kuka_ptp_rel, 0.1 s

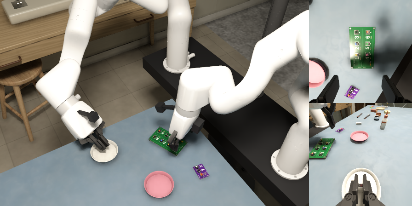R joints 148 -58 -122 94 8 55 -102, 590 -52 52, -27 76 -59, 94 33 0, 9. L joints 30 -11 6 146 5 41 -38, 367 97 76, 3 -7 -100, -94 -33 0, 86. Camera 809 591 941, -38 -57 -73, -83 56 0

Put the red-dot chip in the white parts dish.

R: PTP_REL {A1 0.08, A2 -0.41, A3 -0.16, A4 -0.02, A5 -0.20, A6 -0.23, A7 -0.17}
R: GRIP(0.0)
L: PTP_REL {A1 -0.63, A2 -2.29, A3 -0.92, A4 -0.19, A5 -0.25, A6 2.57, A7 -1.23}
